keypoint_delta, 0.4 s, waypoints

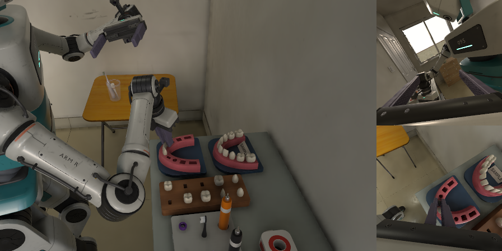R -58 636 762, 19 94 28, 83 0 -56, 11. L -218 360 869, -6 7 -100, -95 31 8, 128. Base. Camera 690, 1 60 80, 100 -2 0

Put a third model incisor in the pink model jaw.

R500504500483499512518499489 L500500500
